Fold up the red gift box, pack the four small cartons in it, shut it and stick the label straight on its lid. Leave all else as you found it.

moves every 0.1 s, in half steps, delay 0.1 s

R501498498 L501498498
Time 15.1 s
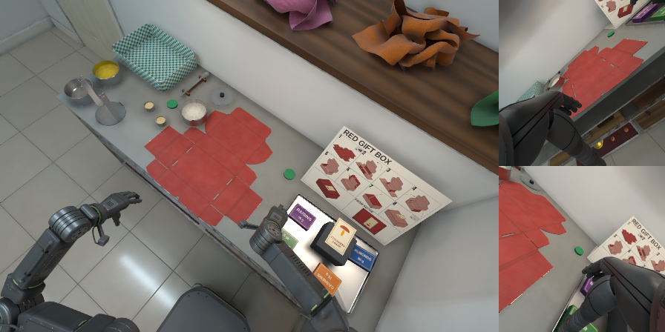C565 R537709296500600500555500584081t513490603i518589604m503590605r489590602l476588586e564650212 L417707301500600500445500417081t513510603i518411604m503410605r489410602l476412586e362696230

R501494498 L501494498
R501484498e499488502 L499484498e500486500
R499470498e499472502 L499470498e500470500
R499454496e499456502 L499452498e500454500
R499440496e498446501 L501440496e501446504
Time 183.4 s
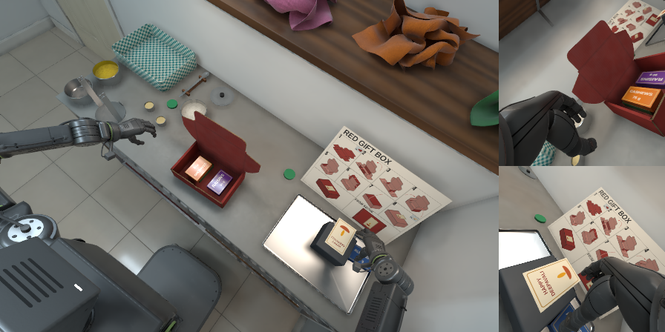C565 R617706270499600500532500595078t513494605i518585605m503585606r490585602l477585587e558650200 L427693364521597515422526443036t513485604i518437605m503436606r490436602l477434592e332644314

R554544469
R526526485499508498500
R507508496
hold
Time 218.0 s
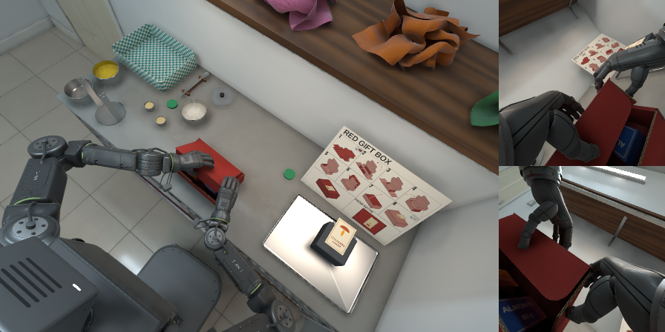C565 R499708327516562577517421559042t513511605i518566605m503566605r489567602l477569592e535699220 L477704339535593511414536465052t512493605i518428605m503428606r490428602l477427592e367674334

R518482488 L489530483523500480500
R536468471 L489532483523500480500
R551458454t499501500 L490534485524500482500i499502500
R561454433t498501500 L491534487524500482500e477540462
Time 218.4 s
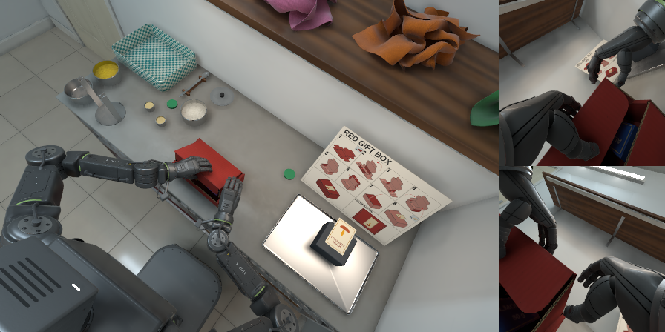C565 R503704323516562577518421559042t515511605i518566605m503566605r489567602l477569592e539695215 L475709337545587523418550470051t512492605i518427605m503428606r490428602l477427592e362681329

R558456425 L492534488522500483500
R540468442 L494524492515500487500t500498500i500503501
R522484468 L497514495
Lt501499499i501504500
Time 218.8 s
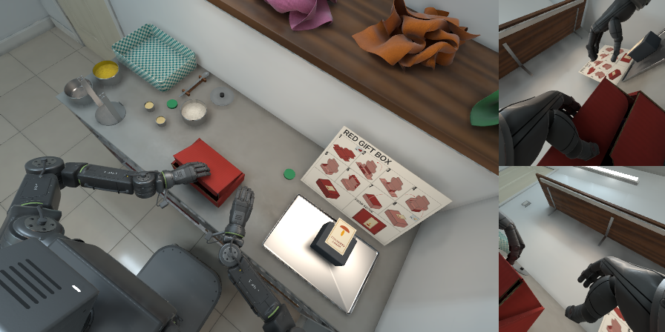C565 R511698313516562577518421559041t513512605i518566605m503566605r489567602l477569592e545688204 L474713335551580531423558476052t512492605i517427606m503428606r490428602l477427592e359686324

hold
L500502500502500499500
Lt500498500i500504500
hold
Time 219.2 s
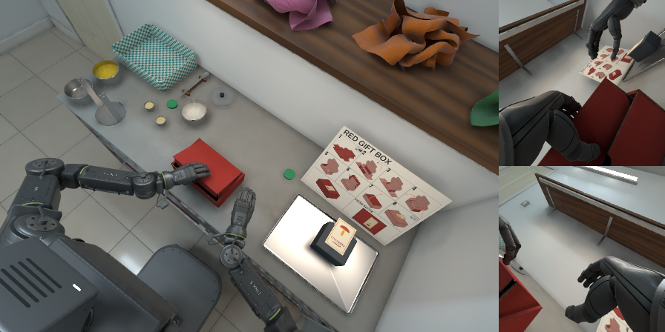C565 R512698313516562577518421559041t513512605i518566605m503566605r489567602l477569592e545688204 L474713335551580531423559476053t513493604i518428605m503428606r490428602l477427592e359686323

hold
Lt499497501i500505500
L502496499496500505500t499502501i500499500m500495500r500495500l500497499
L503490501488500515500t499509501i500492501m500490500r500490500l500493498
L500488500481502525500t499510500i500490500
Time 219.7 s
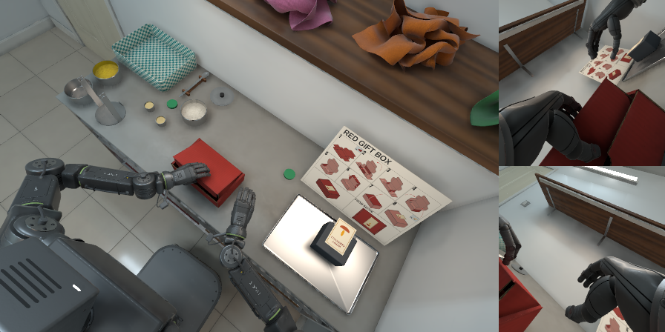C565 R512698313516562577518421559041t513512605i518566605m503566605r489567602l477569592e545688204 L475713335548583528420555474064t513499605i518423606m503422606r490421602l477422591e360685325

L496490498478502532500t499509500l500495498
L492494496476502533500t498505499l500497499
L490498492476502533500t500501500
R498498497 L489502491476502533500t500498500
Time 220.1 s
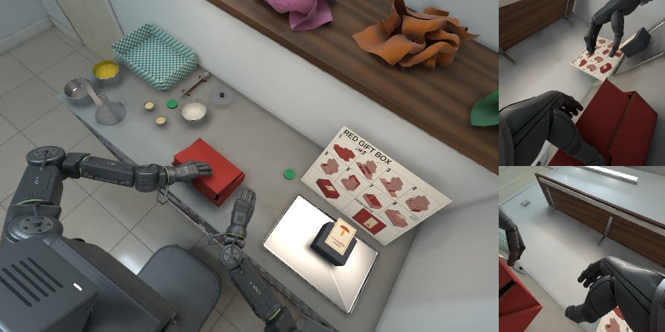C565 R512698313516562577518421559041t513512605i518566605m503566605r489567602l477569592e545688204 L473712335532594516412535468075t512505605i518418605m503419606r490418602l477419589e364678331

L489506491476502533500
L489514491476502533500
L489524491478502532500i500503501
L489530491480500528500i500504501
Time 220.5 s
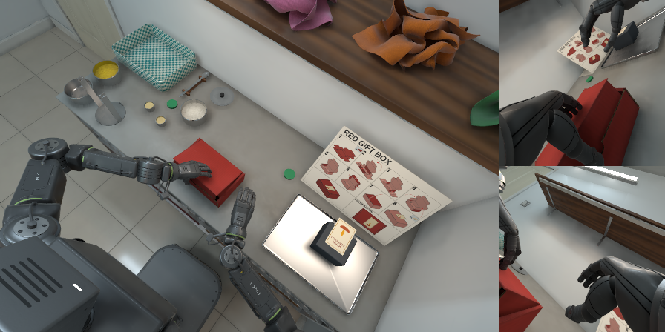C565 R512698313516562577518421559041t513512605i518566605m503566605r489567602l477569592e545688204 L471715333514599503407514466075t512503605i517416605m503416605r490418602l477418589e368674335

L491530494484500523500i500504501m501503500
L494526494488500515500i501504501m501504500
L496520498i501502500m501505500
Li500499500
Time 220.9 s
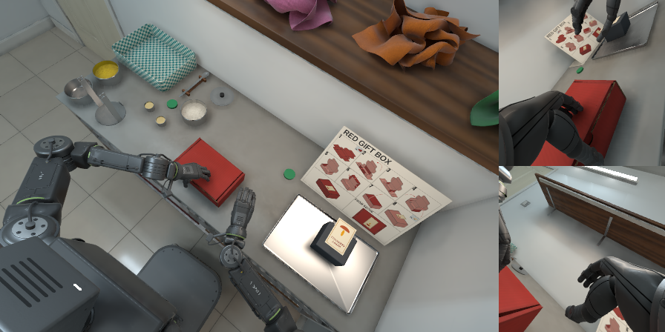C565 R512698313516562577518421559041t513512605i518566605m503566605r489567602l477569592e545688204 L470719332506600497406505465073t512503605i518420606m503416605r490418602l477418589e370674336

hold
L499504498m500505501
hold
hold
